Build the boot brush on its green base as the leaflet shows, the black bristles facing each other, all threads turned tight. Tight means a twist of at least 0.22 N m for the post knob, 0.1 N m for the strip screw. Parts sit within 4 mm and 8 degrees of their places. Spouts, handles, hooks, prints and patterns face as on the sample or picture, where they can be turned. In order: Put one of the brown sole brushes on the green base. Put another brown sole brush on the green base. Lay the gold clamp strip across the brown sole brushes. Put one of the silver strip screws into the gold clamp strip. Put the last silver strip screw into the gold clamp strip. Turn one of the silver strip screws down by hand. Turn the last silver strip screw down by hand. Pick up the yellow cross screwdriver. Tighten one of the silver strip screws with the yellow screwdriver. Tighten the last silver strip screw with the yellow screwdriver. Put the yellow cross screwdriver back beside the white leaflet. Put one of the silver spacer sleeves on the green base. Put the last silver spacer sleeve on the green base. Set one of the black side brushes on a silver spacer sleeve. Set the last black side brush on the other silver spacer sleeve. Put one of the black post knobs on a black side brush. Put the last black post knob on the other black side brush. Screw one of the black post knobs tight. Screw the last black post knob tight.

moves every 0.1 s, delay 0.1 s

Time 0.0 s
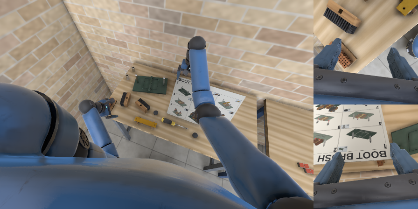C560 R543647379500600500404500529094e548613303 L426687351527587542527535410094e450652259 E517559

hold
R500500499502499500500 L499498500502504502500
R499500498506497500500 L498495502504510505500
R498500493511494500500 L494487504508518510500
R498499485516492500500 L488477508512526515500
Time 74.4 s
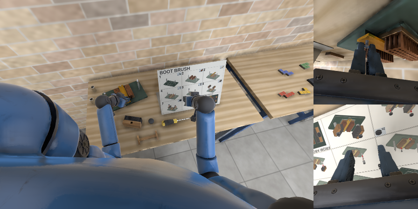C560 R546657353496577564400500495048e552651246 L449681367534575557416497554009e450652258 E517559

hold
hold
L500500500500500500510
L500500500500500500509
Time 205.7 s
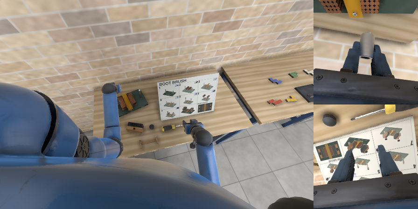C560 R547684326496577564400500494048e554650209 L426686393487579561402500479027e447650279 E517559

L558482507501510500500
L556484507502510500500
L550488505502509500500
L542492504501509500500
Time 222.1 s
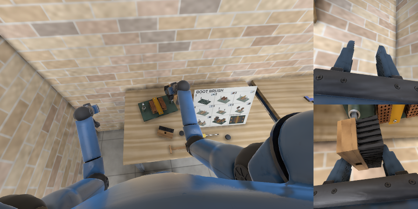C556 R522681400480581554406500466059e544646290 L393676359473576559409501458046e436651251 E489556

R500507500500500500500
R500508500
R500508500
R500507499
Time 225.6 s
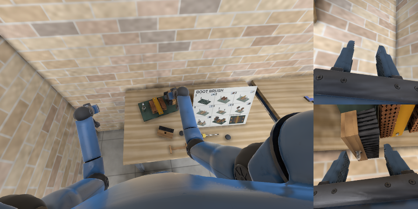C556 R523689397479582554407500464077e545647286 L393676359473576559409501458046e436651251 E489556

R504488457497483498500
R504494446497480498500
R504500441498479499500
R503505440498478500500
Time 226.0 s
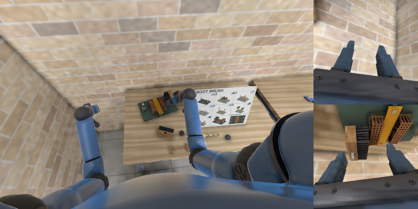C556 R525683379470584545418501443080e547651275 L393676359473576559409501458046e436651251 E489556

R502509440499478501500
R500513442499478501500
R498516443500478502500
R496519446501478503500
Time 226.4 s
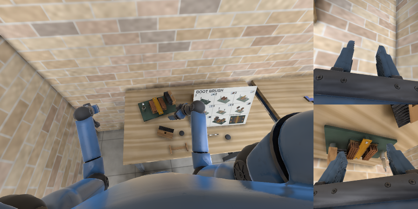C556 R526687350455584530444500417080e548653252 L393676359473576559409501458046e436651251 E489556

R493522455501481503500
R491522467501484503500
R491518481501489502500
R493513493501494501500
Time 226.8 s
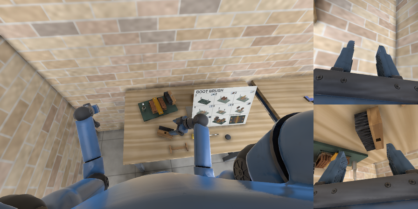C556 R523697332445582518469500405080e547652242 L393676359473576559409501458046e436651252 E489556

R496507499
R499502500500499500500
R500500500
hold
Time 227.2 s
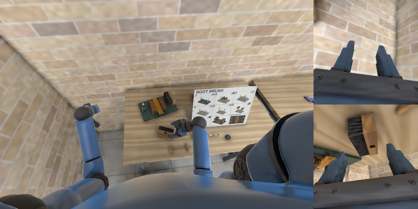C556 R521699331444581516472500404080e547652242 L393676359473576559409501458046e436651251 E489556

R499501500
R496505501
R492511503
R488517504
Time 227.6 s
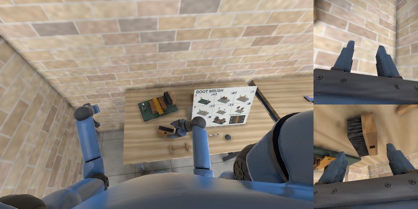C556 R520701332444581516472500404080e548653243 L393676359473576559409501458046e436651252 E489556

R486520503
R487518503500500501500
R489515503
R492512502500500500500
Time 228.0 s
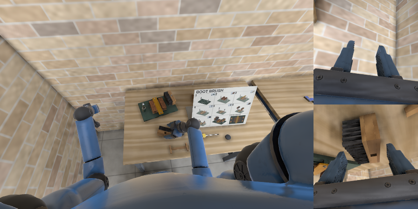C556 R514709333443581516473500404080e549653245 L393676359473576559409501458046e436651251 E489556

R494508501
R497504501
hold
hold
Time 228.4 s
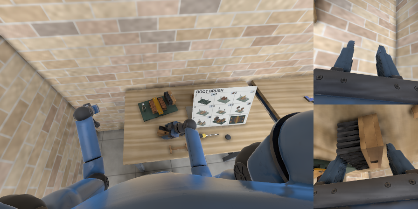C556 R512712334444581516473500404080e549653245 L393676359473576559409501458046e436651251 E489556

R500499500500500500460
R500499499500500500460
R500500500500500500460
R500500500500500500460
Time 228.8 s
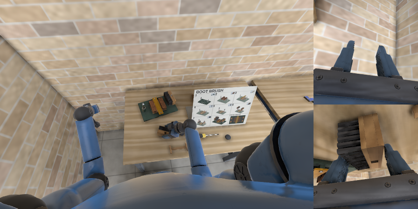C556 R512712334444581516473500404065e549653245 L393676359473576559409501458046e436651251 E489556

R500500500500500500460
R500500500500500500490
R500499500500500500490
R500499500500500500490
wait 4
R500492500
R500484500
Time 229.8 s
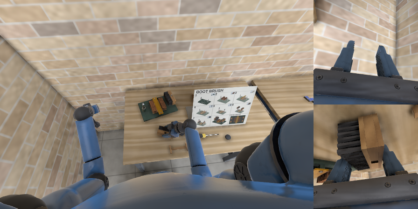C556 R512712334444581516473500404059e549653245 L393676359473576559409501458046e436651251 E489556

R499480501500502500500
R497477504500505499500
R491471513499509498500
R484467522498513497500
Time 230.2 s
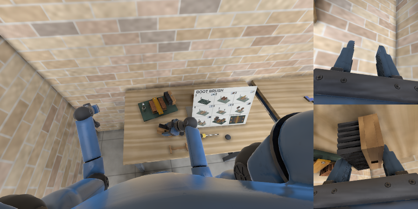C556 R511702335446582519467500406059e549653246 L393676359473576559409501458046e436651251 E489556

R477466530498516497500
R473468535499518498500
R471470538499519499500
R471472540500520499500
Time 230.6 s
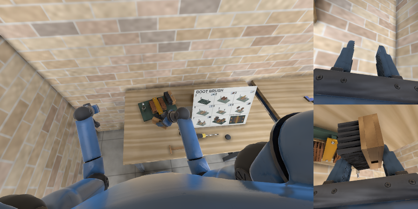C556 R500688349455585529444500417059e547653259 L393676359473576559409501458046e436651251 E489556

R470475540501520500500
R469478540501520500500
R469482540501521501500
R470486540503521502500
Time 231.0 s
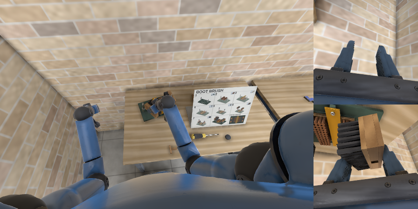C556 R487678368467585542421501438059e537650276 L393676359473576559409501458046e436651251 E489556

R474494535503519502500
R480502527503516502500
R489508516503512502500
R496511507502507501500
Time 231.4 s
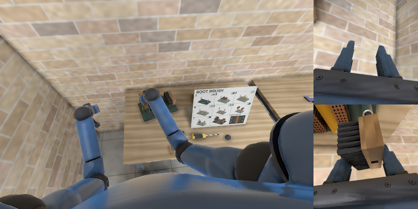C556 R476676382478582553408500462059e530646284 L394676359473576559409501458046e436651251 E489556

hold
R501502499
hold
hold
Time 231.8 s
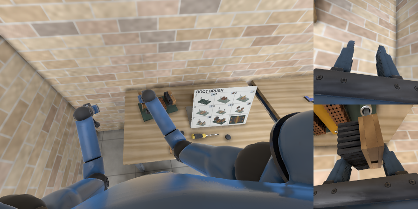C556 R475679383480581555406500465059e529646284 L393676359473576559409501458046e436651251 E489556

R500502500
R500505501
R501507500
R501506500
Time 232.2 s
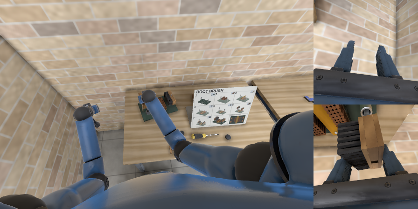C556 R476681383480581555406500465059e529646284 L394676359473576559409501458046e436651251 E489556

R500506500
R500507500
R500507499
R500507499
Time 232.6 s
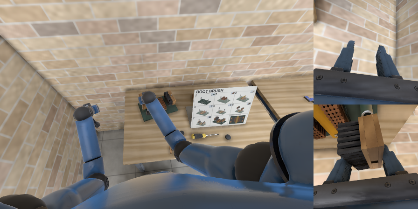C556 R476684383480581555406500465059e530646284 L393676359473576559409501458046e436651251 E489556

R500505500
R500504500
hold
hold
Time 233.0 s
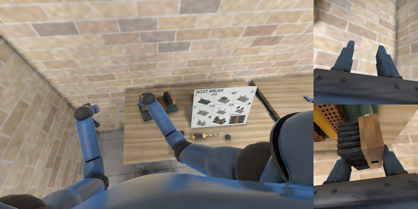C556 R476686383480581555406500465059e530646284 L393676359473576559409501458046e436651252 E489556

hold
hold
hold
hold
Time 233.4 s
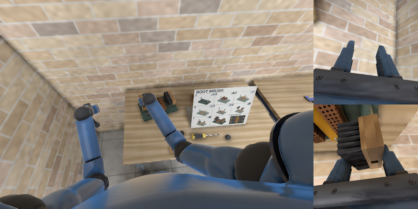C556 R476687383480581555406500465059e530646283 L393676359473576559409501458046e436651251 E489556

R500498499
hold
hold
hold
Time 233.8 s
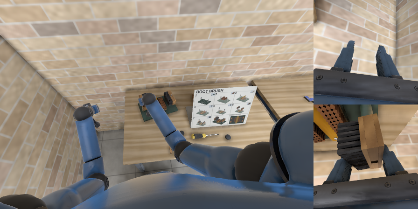C556 R475686383480581555406500465059e530646283 L393676359473576559409501458046e436651251 E489556

R500504500
R500510500
R500514500
R501517500
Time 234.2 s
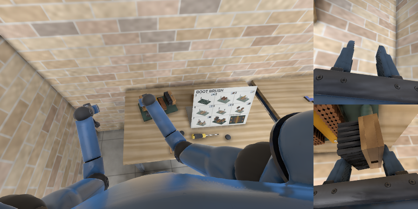C556 R475690383480581555406500465059e530646283 L393676359473576559409501458046e436651251 E489556

R501516500
R500513499
R500510499
R500507500
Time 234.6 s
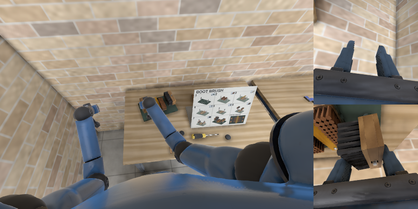C556 R476697383480581555406500465059e530646283 L393676359473576559409501458046e436651251 E489556

R500503500
hold
hold
R500500500500500501511
hold
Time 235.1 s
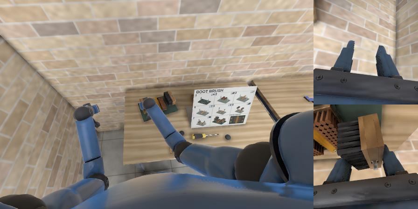C556 R476698383480581555406500465059e530646283 L393676359473576559409501458046e436651251 E489556

hold
hold
hold
hold
hold
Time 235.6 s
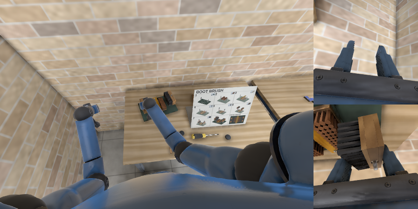C556 R476698383479581555406499465062e530646283 L393676359473576559409501458046e436651251 E489556

hold
hold
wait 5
R501492497
R502484494500501500490
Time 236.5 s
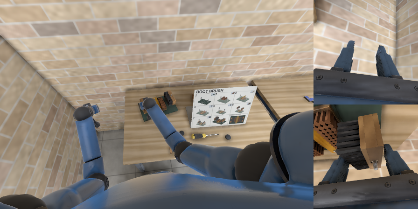C556 R476696383479581555406499465070e530647283 L393676359473576559409501458046e436651251 E489556

R503479493
R505478492499500499500
R512479486496500499500
R523482479492502498500
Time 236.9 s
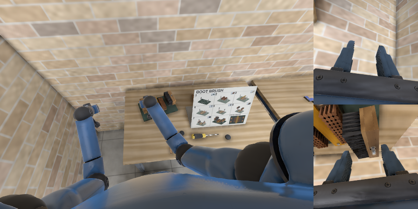C556 R478688379480582554406500466060e531648281 L393676359473576559409501458046e436651251 E489556

R535488472490503498500
R544494468488503497500
R549499465488502497500
R550503465488503497500
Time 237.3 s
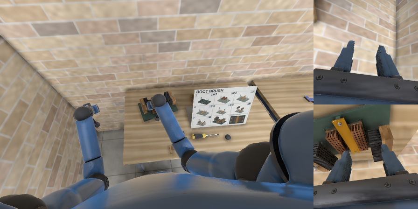C556 R497683365485591539405498470060e539651272 L393676359473576559409501458046e436651251 E489556

R550507465488503497500
R549509466488503496500
R549511466488503496500
R549514467488503496500
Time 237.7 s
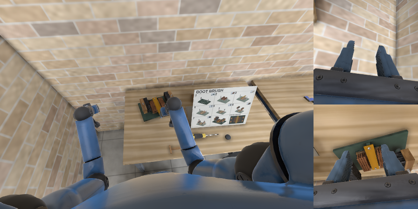C556 R518687349491597523403497475060e546653262 L393676359473576559409501458046e436651251 E489556

R549518468488504496500
R546520469488504496500
R538522474489503496500
R529523480491502496500
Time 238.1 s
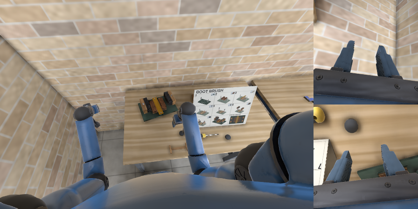C556 R538695336497600506402498480060e548653255 L393676359473576559409501458046e436651252 E489556

R518520488494502497500
R508515494496501498500
R503508498
hold
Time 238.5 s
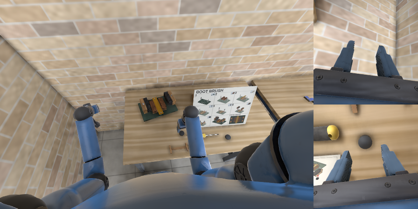C556 R543702333500600500402500481060e548653254 L393676359473576559409501458046e436651251 E489556

hold
hold
R500507500
R500515500
R500521499
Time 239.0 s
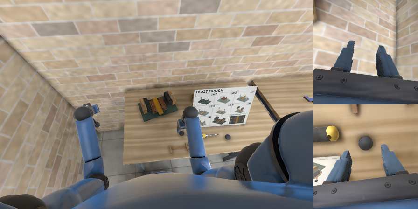C556 R543705333500600500402500481060e548653253 L393676359473576559409501458046e436651251 E489556

R500524499
R500523500
R500520500
R500515500
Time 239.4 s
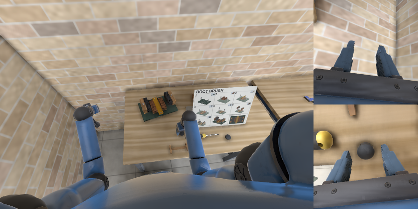C556 R543715333500600500402500481060e548653253 L393676359473576559409501458046e436651251 E489556

R500510500
hold
hold
R500500500500500500460
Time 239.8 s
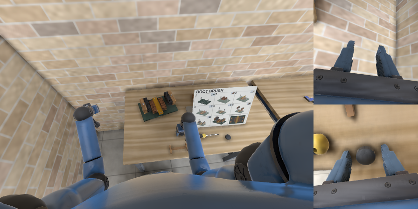C556 R543718333500600500402500481060e548653253 L393676359473576559409501458046e436651251 E489556

R500500500500500500460
R500500500500500500460
hold
R500500500500500500460
R500499500500500500465
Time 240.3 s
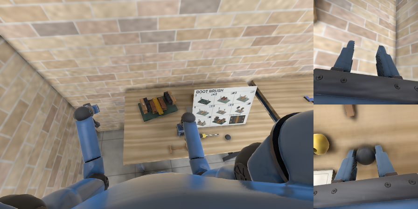C556 R543718333500600500402500481035e548653253 L393676359473576559409501458046e436651251 E489556

hold
hold
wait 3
R500492500
R499483500
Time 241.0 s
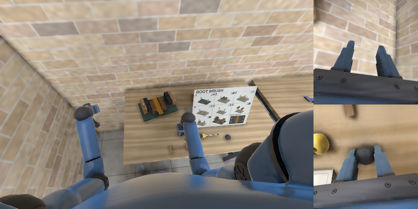C556 R543718333500600500402500481035e548653253 L393676359473576559409501458046e436651251 E489556

R496478501500498500500
R492475505500494500500
R481471514500490500500
R469468521500486500500
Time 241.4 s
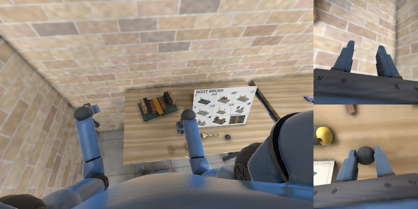C556 R540707335500600500403500475035e548653257 L393676359473576559409501458046e436651252 E489556

R461469526500484500500
R457472529500485500500
R455475530499485500500
R454477531499484500500
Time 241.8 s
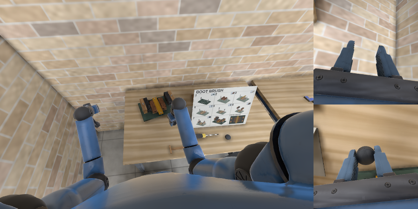C556 R522694346501600500411501453035e542651273 L393676359473576559409501458046e436651251 E489556

R454479531500484501500
R454481531501484501500
R453483531501484501500
R453485532500484500500
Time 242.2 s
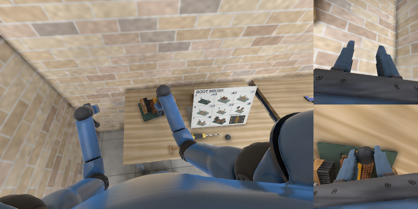C556 R502685360500600500426500433035e531643291 L393676359473576559409501458046e436651251 E489556

R453488532500484500500
R453491531500483501500
R459497528500484501500
R467504523501486501500
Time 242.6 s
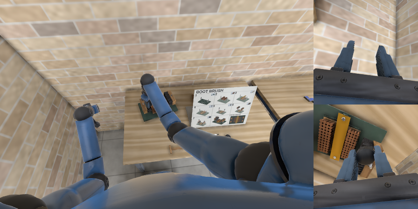C556 R481681374501600499445500416035e518629307 L394676359473576559409501458046e436651251 E489556

R479509514501489501500
R491510506501493500500
R498507502
hold
